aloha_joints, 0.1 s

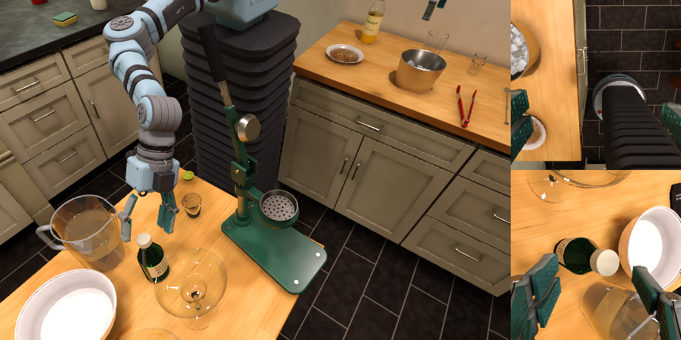R joints 0 80 66 56 -68 -6, 305 -734 156, 13 -49 -86, -24 -86 45, 74. L joints 101 0 14 0 -115 0, 552 212 354, 0 0 -100, 0 -100 0, 120. Torso joints 490. Camera 644 -900 702, -34 58 -74, 83 56 5
[1.761, -0.001, 0.237, -0.001, -1.999, 0.000, 1.00, 0.001, 1.394, 1.153, 0.969, -1.189, -0.104, 0.61, 0.490]

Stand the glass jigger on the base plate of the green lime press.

[1.762, 0.000, 0.236, 0.000, -1.999, 0.000, 1.00, -0.166, 1.402, 1.302, 0.802, -1.066, 0.231, 0.61, 0.490]
